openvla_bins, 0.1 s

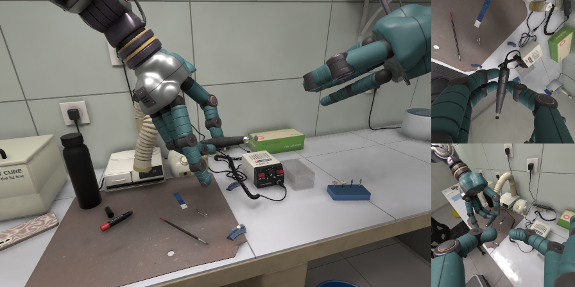R 200 -123 510, -81 32 50, 48 -14 86, 26, tips 0 -29 208, 37 164 207, 0 26 211, -37 164 207. L -10 -12 580, 56 70 45, 36 -69 63, 20, tips 0 23 231, 37 -21 234, 0 -25 234, -37 -125 232. Camera 1198, -4 -93 -38

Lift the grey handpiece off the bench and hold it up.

115 127 120 120 136 126 33 128 128 128 128 128 128 128 128 128 128 128 128 126 123 125 126 119 112 6 128 128 128 128 128 128 128 128 128 128 128 128
